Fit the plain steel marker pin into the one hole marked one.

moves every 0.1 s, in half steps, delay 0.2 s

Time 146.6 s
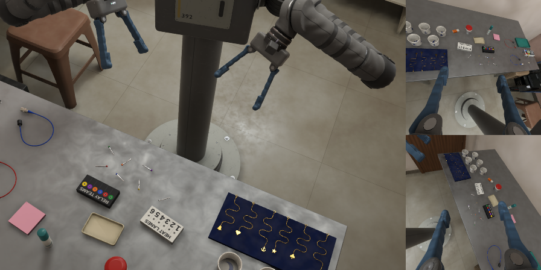C557 R468735461533573441438469427124e382740511 L542745445447573458425482563124e647742468

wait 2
L496502503500502500500
L491504506502508500500
L484508513504514499500e498504498
L477510519506520501500e498504498
L471514527506526501500e498506498
L464514532509532504500e495510497
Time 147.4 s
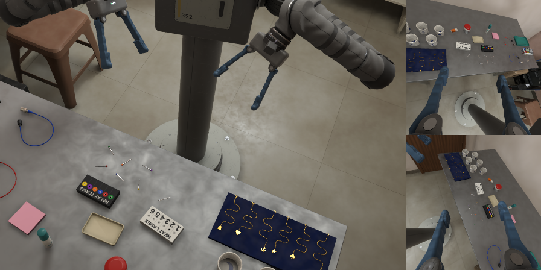C557 R468735461533573441438469427124e382740511 L541746446445574460427481566124e647743468

L457514540509538506500e493512495
L451512547512542510500e493514495
L446510554513546514500e491516496
L441504559514548518500e491518494
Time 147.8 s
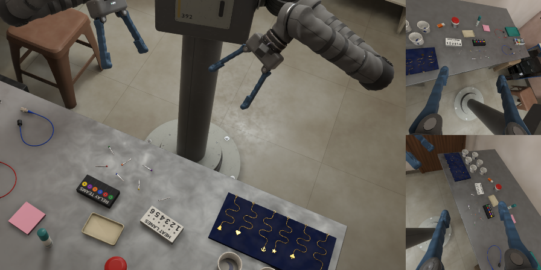C557 R468735461533573441438469427124e382740511 L535748452438574475441477577124e646744467

L438496564517552523500e489520494
L436484565519552531500e489522494
L436472565520550539500e489524494
L435460561522546545500e489526496
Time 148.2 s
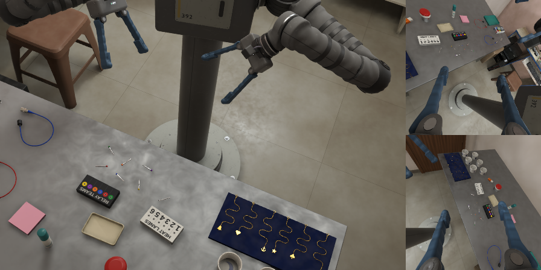C557 R468735461533573441438469427124e382740511 L527749460429570496462468587124e644746466

L435448550523540552500e487528497
L436434536526534558500e485530495
L438424517529524561500e485532497
L442418494530514565500e483534497
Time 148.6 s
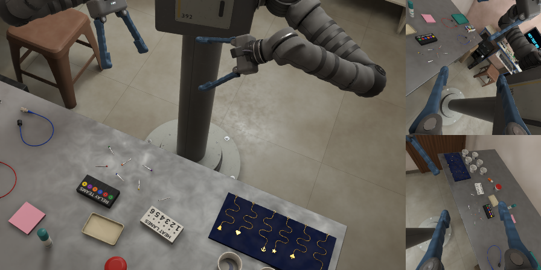C557 R468735461533573441438469427124e382740511 L516744470418552524495453588124e642750465

L444416465532502567500e483534497
L447420433534488564500e484536499
L450434400537474560500e482538500
L456456370537462551500e482540502
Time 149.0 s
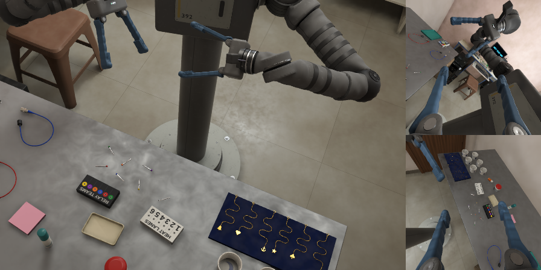C557 R468735461533573441438469427124e382740511 L505730470409512539526442577124e638756463

L459486343540452543500e480540502
L463518322539442531500e480538500
L461552312539434518500e475536497
L458578319537432502500e467530490
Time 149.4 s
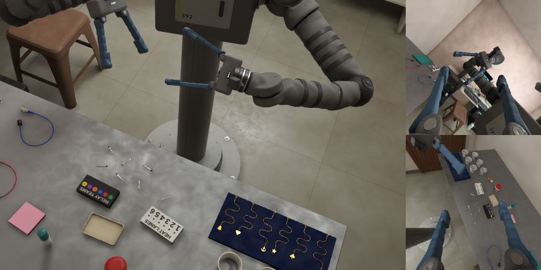C557 R468735461533573441438469427124e382740511 L498722450404479520529434570124e635761463

L456596338534432489500e462524485
L455604364530438477500
L459614390526444468500
L463624412522450461500e452504473
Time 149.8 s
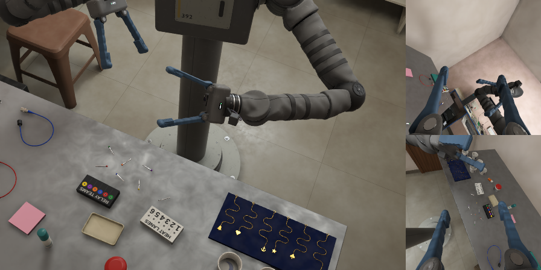C557 R468735461533573441438469427124e382740511 L491733421405476481507422562124e629765461

L469632431521456453500e452502473
L477640450520462447500e450500474
L487644468518468441500e452496473
L497646484516472437500e452494475
